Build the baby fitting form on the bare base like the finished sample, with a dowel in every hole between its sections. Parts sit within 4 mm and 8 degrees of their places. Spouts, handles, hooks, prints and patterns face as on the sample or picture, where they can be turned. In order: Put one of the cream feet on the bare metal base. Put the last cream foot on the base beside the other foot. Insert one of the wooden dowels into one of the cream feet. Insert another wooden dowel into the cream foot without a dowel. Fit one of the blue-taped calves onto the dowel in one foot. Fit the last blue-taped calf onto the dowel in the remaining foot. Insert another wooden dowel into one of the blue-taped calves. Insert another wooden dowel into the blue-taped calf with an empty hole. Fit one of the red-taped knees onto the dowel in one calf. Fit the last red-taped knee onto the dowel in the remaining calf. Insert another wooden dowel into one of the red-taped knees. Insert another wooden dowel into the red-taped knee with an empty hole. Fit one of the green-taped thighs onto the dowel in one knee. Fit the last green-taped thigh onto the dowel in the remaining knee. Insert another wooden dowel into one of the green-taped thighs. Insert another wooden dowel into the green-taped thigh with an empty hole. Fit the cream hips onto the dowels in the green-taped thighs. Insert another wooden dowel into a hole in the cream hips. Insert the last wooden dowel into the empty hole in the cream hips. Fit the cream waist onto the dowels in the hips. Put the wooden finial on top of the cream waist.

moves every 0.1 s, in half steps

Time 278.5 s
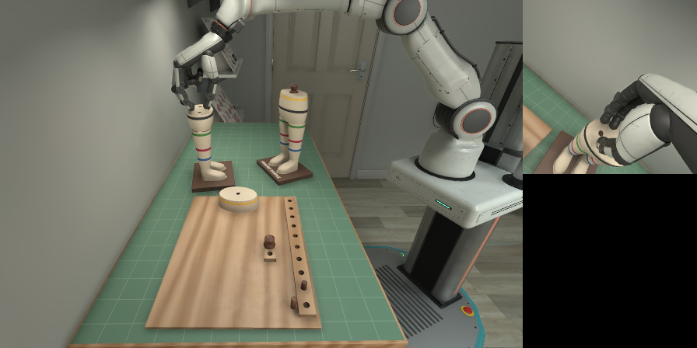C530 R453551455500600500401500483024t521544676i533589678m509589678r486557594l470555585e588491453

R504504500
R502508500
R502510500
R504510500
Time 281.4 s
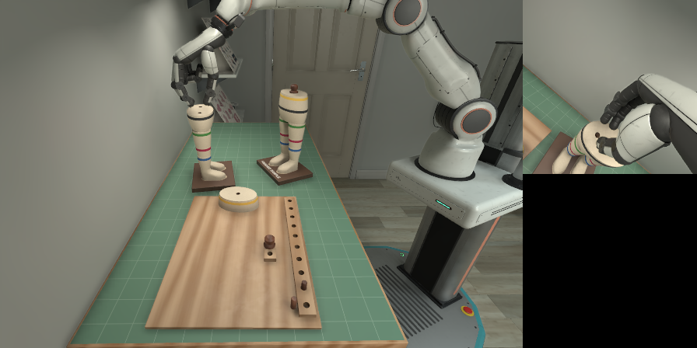C530 R453548455500600500401500483024t521544677i533589678m509589678r486557594l470555585e588491453

R509488493t500502500
R518482480t500501500i500499500m500499500
R534492453
R546508430
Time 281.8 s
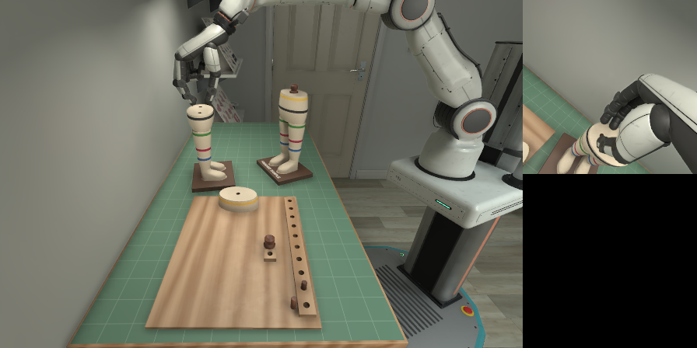C530 R457547451500600500401500483022t521545677i533588678m509588678r486557594l470555585e592487451

R556520415
R560526411500502500500
R562532409500504500500
R560532413
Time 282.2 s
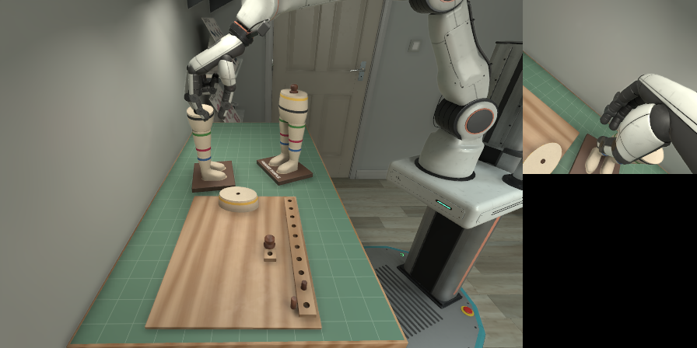C530 R469552431499600500401499485022t521545677i533588678m509588678r486557594l470555585e605478444

R560534413500504500500
R560536413500504502500
R560540411498504502500
R558540415498506500500
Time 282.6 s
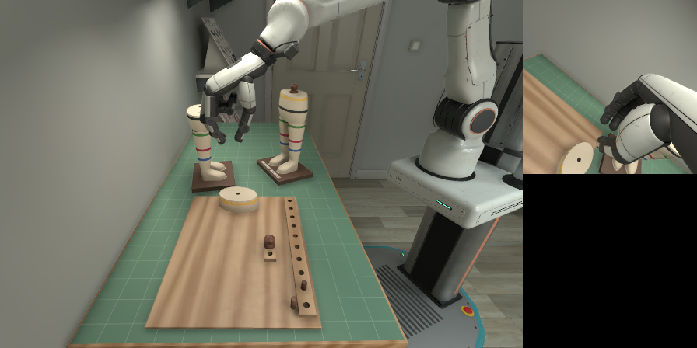C530 R482561411497600500401497488022t521545677i533588678m509588678r486557594l470555585e615474439

R558540417500508500500
R558540415500508502500
R560544415498508502500
R558546415498508502500
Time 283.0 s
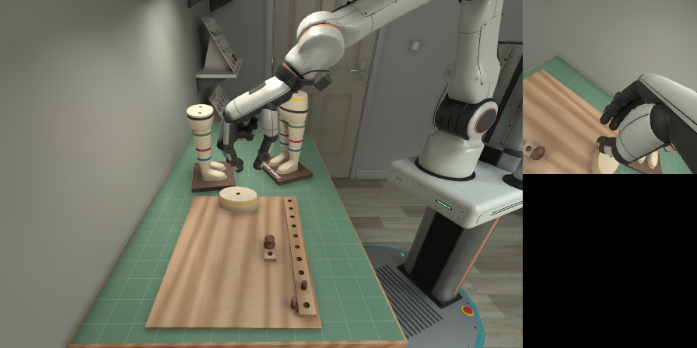C530 R494571393496600500400496495022t521545677i533588678m509588678r486557594l470555585e620472435

R558546417498508502500
R558546417498506502500
R558548417498506500500
R555548421498506500500
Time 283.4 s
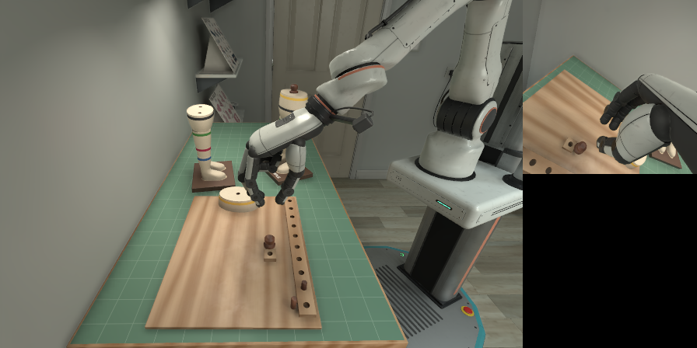C530 R506581374494600500400494500022t521545677i533588678m509588678r486557594l470555585e621473428

R555552421500504500500
R555554421500504500500
R551550424
R546546432498502500500
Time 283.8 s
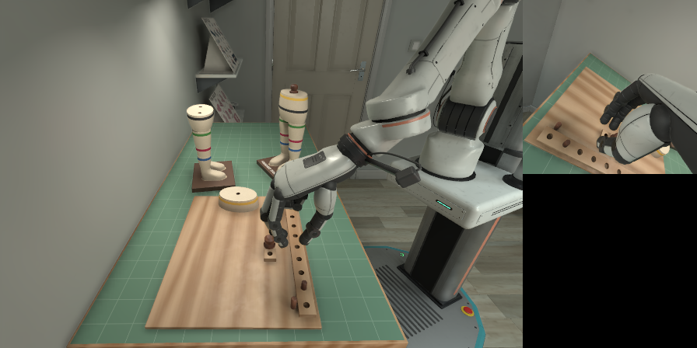C530 R517593356493600501400493503022t521545677i533588678m509588678r486557594l470555585e620476419

R535536451
R525524468
R513510487
hold
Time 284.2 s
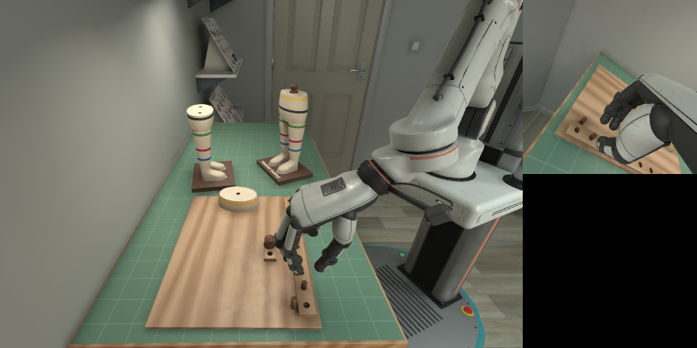C530 R523599348493600501400493504022t521545677i533588678m509588678r486557594l470555585e619479413

hold
hold
hold
R500498504
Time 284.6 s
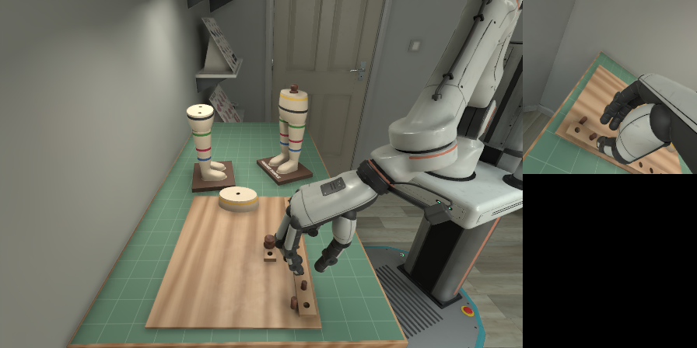C530 R523599348494600501400494504022t521545677i533588678m509588678r486557594l470555585e619479414

R499498506
R499496506
hold
hold
hold
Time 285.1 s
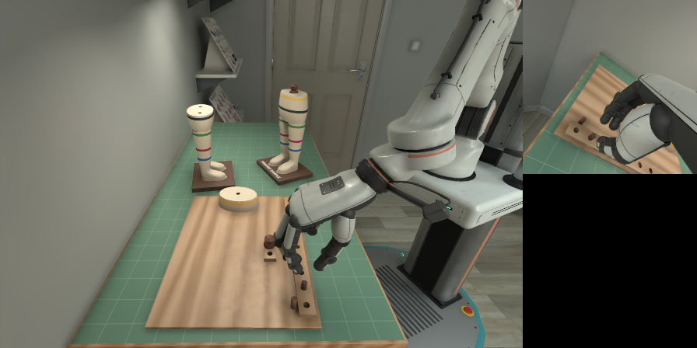C530 R522599348494600500400494504022t521545677i533588678m509588678r486557594l470555585e619478414

R500510500t500502500
R500524496t500506498i500498499m500498499r500500498l500500499
R501538494t500502500i500498500m500498500r499500500l500501500
R500546496t500504499i500498500m500498500r500500499l500500499
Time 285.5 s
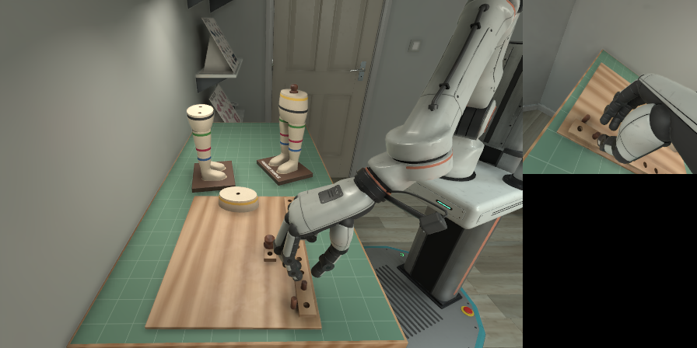C530 R522604347494600501400494504016t521549676i533586677m509586677r486557593l470555584e617480411

R500542500t501508498i499496499m499496499r500500496l500501497
R502528502t500499500i501500500m500500501r500500501l500500501
R502512502i500501500
R502502502m500502501r500500503l500500502
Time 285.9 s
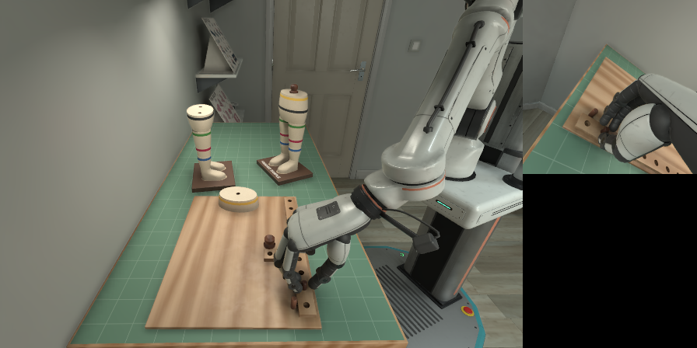C530 R522611347494600501400494504014t522550676i534585678m509585678r486557593l469556584e614483408

Rl501500500
hold
Rt500502501i500499501m500496500
R500496502t500504501i500497501m500495500
Ri500496500m500494500
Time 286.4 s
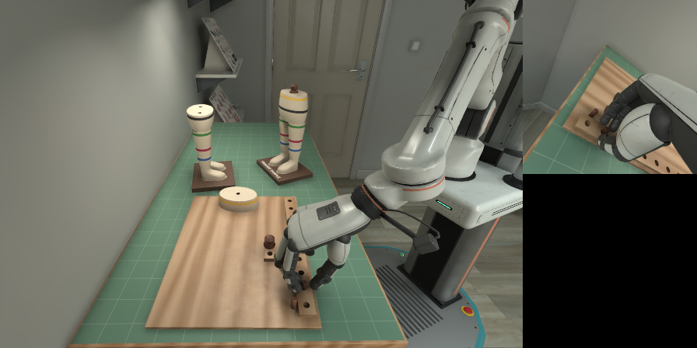C530 R522611347494600501400494504014t521549677i533585679m509583678r486557594l470556584e614483408

R500496502t500506500i500494500m500494500
Rt500506500i500494500m500494500
Rt500506500i500494500m500494500
Rt500501499i500493499m500499499
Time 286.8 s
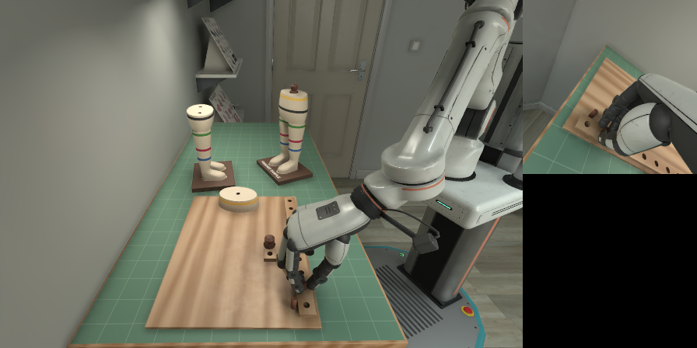C530 R522611347494600501400494504002t521554678i533579679m509576679r486557594l470556584e614483408

Rt500505498i500498499m500498499r500500499
Rt501509497i499497499m500497498r500500497l500500498
Rt501511496i499498498m500496498r500500496l501500496
Rt501508497m500497498r500500496
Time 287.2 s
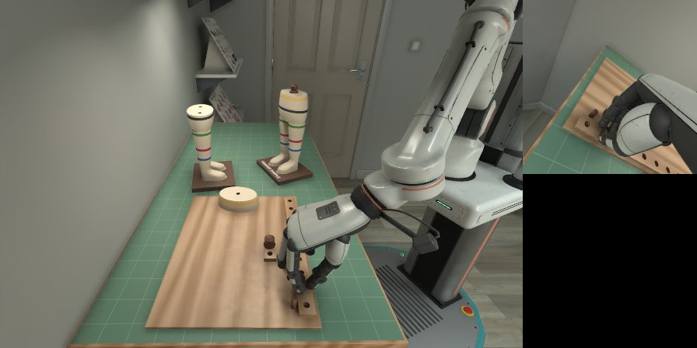C530 R522611347494600501400494504000t522556677i534578679m509576678r486557591l470556582e614483408

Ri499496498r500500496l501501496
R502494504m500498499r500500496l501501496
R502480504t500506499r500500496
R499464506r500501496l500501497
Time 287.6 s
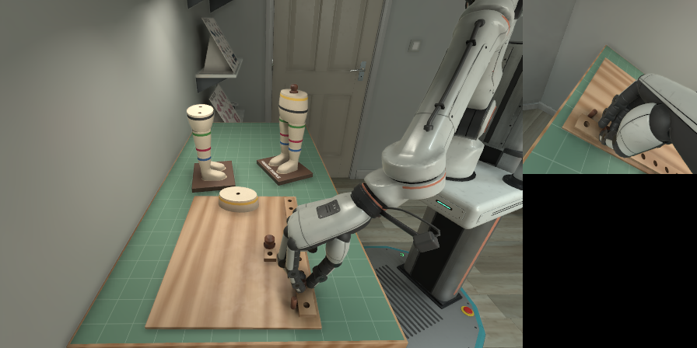C530 R522609347493600500400493504000t522556676i534579678m509575677r486557586l471557578e615482409

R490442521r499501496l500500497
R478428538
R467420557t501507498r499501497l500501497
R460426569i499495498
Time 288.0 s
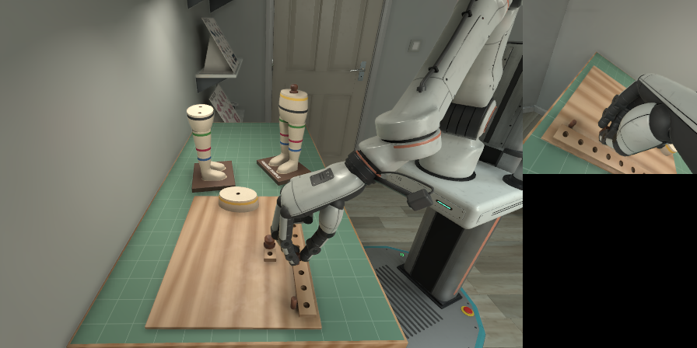C530 R518595354493600500400493504000t521557677i534579678m509575677r486558582l470557574e619477417

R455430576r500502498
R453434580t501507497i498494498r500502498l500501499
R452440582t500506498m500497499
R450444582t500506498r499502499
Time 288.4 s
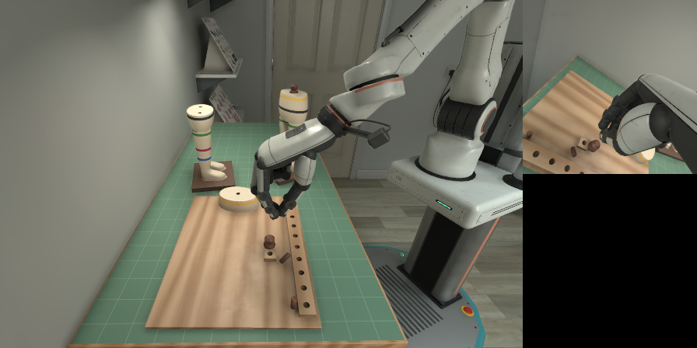C530 R507581371494600500400494504000t522560675i533575677m509574677r486560580l469559573e622473427

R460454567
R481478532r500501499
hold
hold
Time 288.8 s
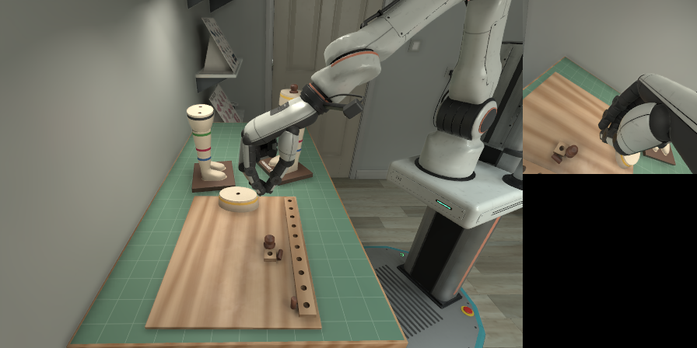C530 R502575379494600500400494504000t522560675i533575677m509573677r486561580l469559572e622472431

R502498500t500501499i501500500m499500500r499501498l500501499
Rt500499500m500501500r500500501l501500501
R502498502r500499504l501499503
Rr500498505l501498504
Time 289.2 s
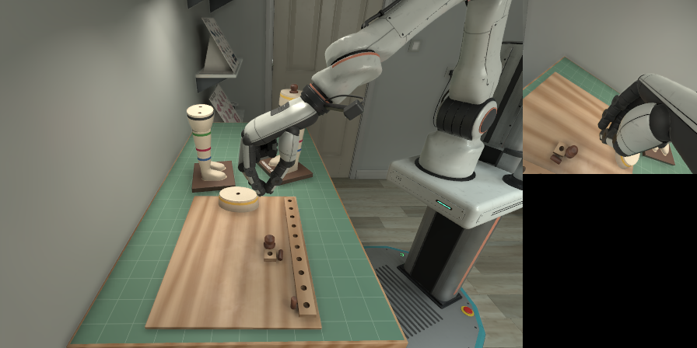C530 R502575379494600500400494504000t522559676i534575677m509574677r486561581l469559573e622472430

Ri500501501r500499502l501498503
Rt499492503i500513504m499497498r500499502l501499502
Rt499474505i498536506m498484476r500499503
Rt500451504i495549503m499481449r500498506l501500502
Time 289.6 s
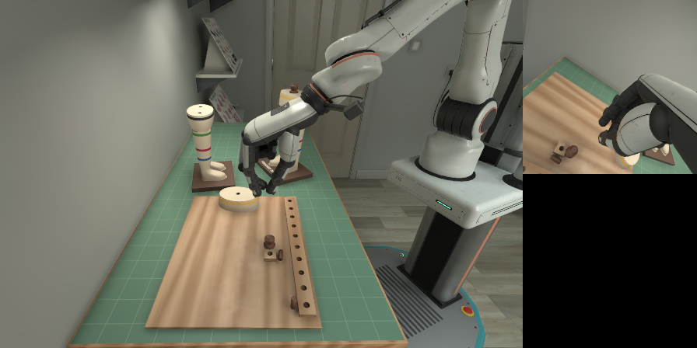C530 R502575379494600500400494504008t521550679i534591681m508568670r486559585l469557577e622472430

Rt502448500i493548498m501492438r500499507l501499505
Rt501456496i491537494m502502460r500499507l500499506
Rt500471495i492522495m501504484r500500503l500499506
Rt499484496i495511496m500502495r500500502l500500503
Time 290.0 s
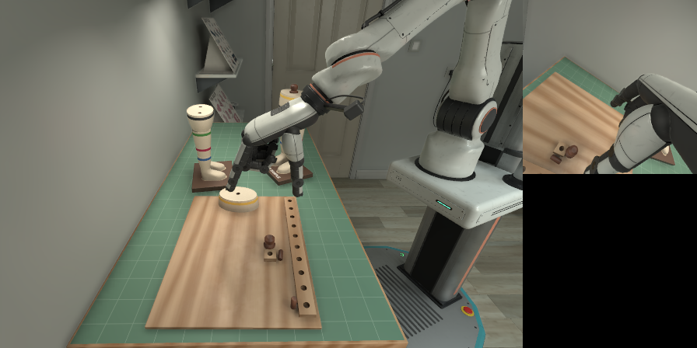C530 R502575379494600500400494504089t522492677i523645678m509559610r486557593l469556583e622472430

Rm500502495r500500501l501500502
Rt500497499
hold
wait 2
R502496500500502500500t500510502i500497500
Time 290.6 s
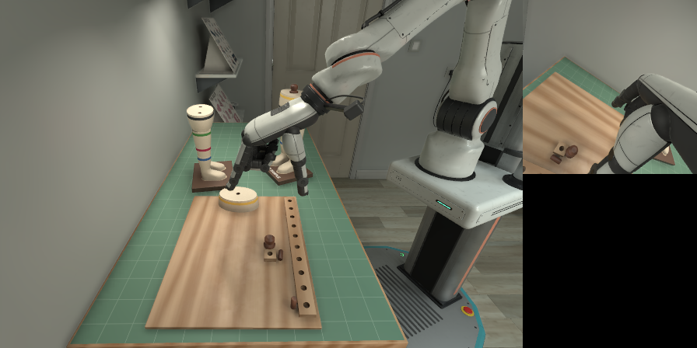C530 R502575379494600500400494504096t521484675i522643678m509561605r486557594l470556585e622472430

R504496500500506500500t500516502i500492500
R506500499500510500500t500516501i500492499
R506504499500516500500t500511500i500494499
R506506497500522500500t500510499i500493499
